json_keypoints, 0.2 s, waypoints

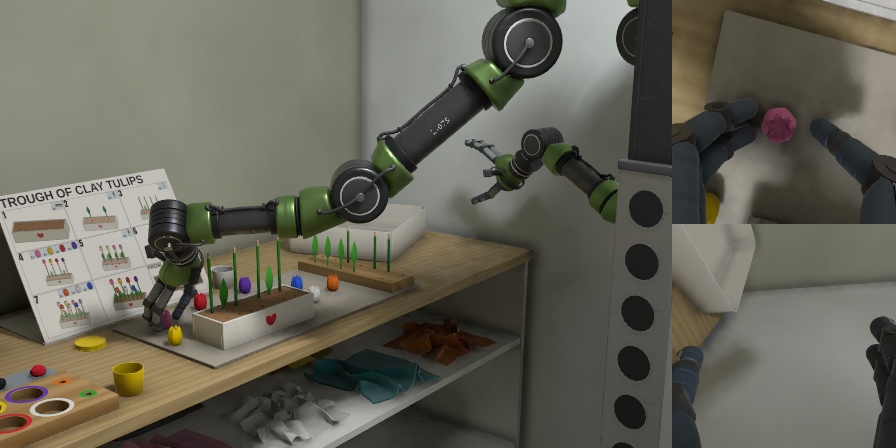R 572 -252 213, 99 -7 -12, 12 0 99, 126, tips 0 -75 146, 12 74 147, -12 74 147. L 582 645 30, 35 11 -93, 30 -95 0, 41, tips 0 30 146, 12 -29 147, -12 -29 147. Base. Camera -872 1472 611, 73 -64 -23, -66 -75 0
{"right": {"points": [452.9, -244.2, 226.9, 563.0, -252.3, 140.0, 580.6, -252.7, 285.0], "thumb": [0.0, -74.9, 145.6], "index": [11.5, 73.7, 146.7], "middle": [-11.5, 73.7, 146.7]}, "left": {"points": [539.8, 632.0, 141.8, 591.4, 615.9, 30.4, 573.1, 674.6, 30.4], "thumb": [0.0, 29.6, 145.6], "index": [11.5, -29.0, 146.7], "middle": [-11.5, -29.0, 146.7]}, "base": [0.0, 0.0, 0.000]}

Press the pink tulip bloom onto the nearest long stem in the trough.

{"right": {"points": [452.3, -244.5, 227.3, 562.4, -252.4, 140.4, 580.0, -253.1, 285.4], "thumb": [0.0, -74.8, 145.6], "index": [11.5, 73.6, 146.8], "middle": [-11.5, 73.6, 146.8]}, "left": {"points": [538.7, 631.7, 141.2, 588.2, 626.0, 30.2, 576.1, 664.3, 30.2], "thumb": [0.0, 18.0, 145.6], "index": [11.5, -17.7, 146.7], "middle": [-11.5, -17.7, 146.6]}, "base": [0.1, -0.2, 0.000]}
